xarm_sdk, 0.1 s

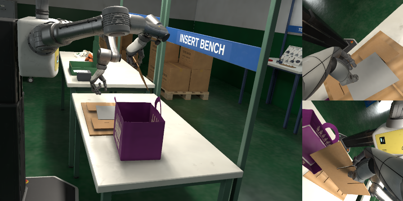R 537 -138 411, 30 49 -82, -93 -3 -36, 0, tips 17 42 134, 26 58 135, 6 57 135, -11 47 60. L 396 171 171, 48 -1 -88, 88 -2 48, 24, tips 15 -30 134, 26 -70 135, 7 -71 135, -11 -43 71. Base. Camera 212 -1639 689, 26 92 -29, 97 -24 10
right.set_servo_cartesian([537.1, -138.2, 411.1, -156.4, 26.7, -76.9])
right.set_gripper_position(0)
right.move_thumb(17.2, 42.1, 133.7)
right.move_index(25.9, 57.6, 134.8)
right.move_middle(6.2, 57.1, 134.5)
right.move_ring(-10.7, 46.9, 60.0)
left.set_servo_cartesian([395.8, 171.1, 171.4, 151.2, -0.2, 88.8])
left.set_gripper_position(198)
left.move_thumb(15.2, -30.4, 134.3)
left.move_index(26.0, -70.5, 135.4)
left.move_middle(6.6, -70.9, 135.2)
left.move_ring(-10.6, -43.4, 71.2)
base.move(0.0, 0.0, 0.0)

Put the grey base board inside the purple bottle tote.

right.set_servo_cartesian([537.1, -138.2, 410.9, -156.3, 26.8, -76.9])
right.move_thumb(15.2, 61.1, 125.7)
right.move_index(24.2, 51.1, 132.2)
right.move_middle(5.9, 51.9, 132.3)
right.move_ring(-10.7, 46.3, 60.2)
left.set_servo_cartesian([370.1, 167.8, 121.2, 148.2, 0.2, 89.2])
left.set_gripper_position(196)
left.move_thumb(15.4, -30.6, 133.7)
left.move_index(26.0, -70.5, 135.3)
left.move_middle(6.6, -70.7, 135.0)
left.move_ring(-10.6, -43.5, 71.1)
